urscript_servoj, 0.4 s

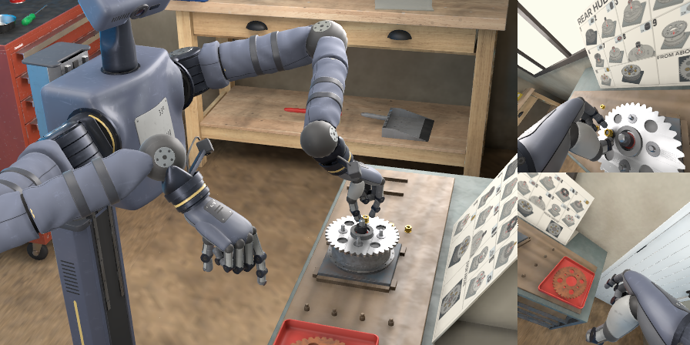R joints 120 81 -100 127 78 -77 48, 460 -323 1102, 0 0 -100, 100 0 0, 56, tips 15 -1 125, 15 95 126, 6 44 74, -10 40 65, -22 39 59. L joints 105 22 -112 102 72 -95 130, 542 119 974, 0 0 -100, -64 -77 0, 9, tips 15 -30 124, 15 -64 126, 7 -44 75, -10 -40 66, -21 -39 60. Torso joints 693. Base. Camera 939 -1207 1826, -38 79 -48, 91 42 -4
servoj([2.0857, 1.4062, -1.7483, 2.2127, 1.3624, -1.3376, 0.8339]) # right
rq_move(107) # right
set_thumb([0.015, -0.001, 0.125]) # right
set_index([0.015, 0.095, 0.126]) # right
set_middle([0.006, 0.044, 0.074]) # right
set_ring([-0.010, 0.040, 0.065]) # right
set_little([-0.022, 0.039, 0.059]) # right
servoj([1.8324, 0.3759, -1.9614, 1.7855, 1.2530, -1.6515, 2.2769]) # left
rq_move(232) # left
set_thumb([0.015, -0.030, 0.124]) # left
set_index([0.015, -0.064, 0.126]) # left
set_middle([0.007, -0.044, 0.075]) # left
set_ring([-0.010, -0.040, 0.066]) # left
set_little([-0.021, -0.039, 0.060]) # left
set_torso([0.693])
set_base([0.000, 0.000, 0.0000])

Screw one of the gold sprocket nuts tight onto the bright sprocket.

rq_move(106) # right
set_index([0.015, 0.096, 0.126]) # right
set_middle([0.006, 0.044, 0.073]) # right
set_ring([-0.010, 0.040, 0.066]) # right
set_little([-0.021, 0.038, 0.059]) # right
servoj([1.8283, 0.3845, -1.9667, 1.7968, 1.2335, -1.6345, 2.2574]) # left
rq_move(255) # left
set_thumb([0.015, -0.039, 0.124]) # left
set_index([0.015, -0.059, 0.125]) # left
set_middle([0.007, -0.043, 0.074]) # left
set_ring([-0.010, -0.040, 0.065]) # left
